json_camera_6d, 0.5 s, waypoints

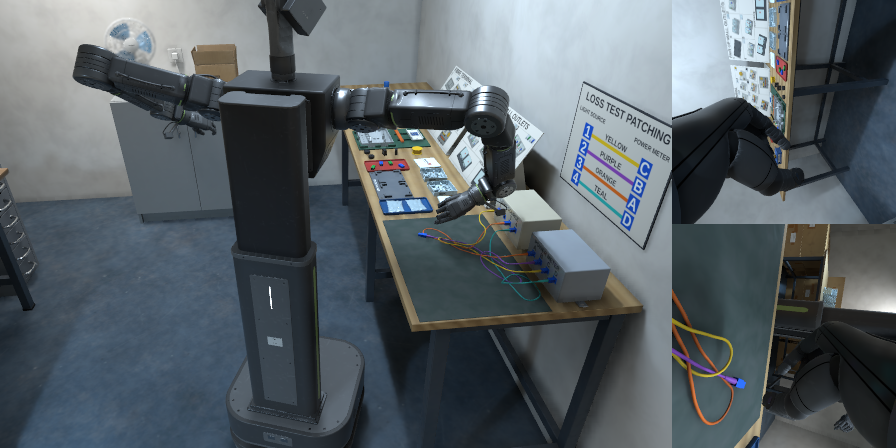R 313 -13 1482, -48 33 81, -73 36 -58, 14, tips 13 21 105, 12 58 105, 6 37 62, -8 34 56, -18 33 50. L -445 -315 1724, 0 22 98, -100 1 0, 13, tips 12 -22 104, 13 -58 106, 5 -37 62, -8 -34 56, -18 -33 50. Base. Camera 836, -1 -86 -52
{"right": {"position": [0.313, -0.013, 1.482], "rotation": [0.484, 0.872, -0.070, -0.730, 0.359, -0.582], "gripper": 0.014, "thumb": [0.013, 0.021, 0.105], "index": [0.012, 0.058, 0.105], "middle": [0.006, 0.037, 0.062], "ring": [-0.008, 0.034, 0.056], "little": [-0.018, 0.033, 0.050]}, "left": {"position": [-0.445, -0.315, 1.724], "rotation": [0.015, 0.975, -0.222, -1.000, 0.015, -0.003], "gripper": 0.013, "thumb": [0.012, -0.022, 0.104], "index": [0.013, -0.058, 0.106], "middle": [0.005, -0.037, 0.062], "ring": [-0.008, -0.034, 0.056], "little": [-0.018, -0.033, 0.050]}, "base": [0.000, 0.000, 0.000]}

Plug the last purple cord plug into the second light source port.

{"right": {"position": [0.286, 0.001, 1.521], "rotation": [0.628, 0.772, 0.095, -0.453, 0.462, -0.762], "gripper": 0.014, "thumb": [0.014, 0.021, 0.105], "index": [0.013, 0.057, 0.105], "middle": [0.006, 0.037, 0.061], "ring": [-0.008, 0.034, 0.056], "little": [-0.018, 0.033, 0.050]}, "left": {"position": [-0.445, -0.315, 1.724], "rotation": [0.015, 0.975, -0.222, -1.000, 0.015, -0.002], "gripper": 0.013, "thumb": [0.012, -0.022, 0.105], "index": [0.013, -0.058, 0.106], "middle": [0.005, -0.037, 0.062], "ring": [-0.008, -0.034, 0.055], "little": [-0.018, -0.033, 0.050]}, "base": [0.000, 0.000, 0.000]}
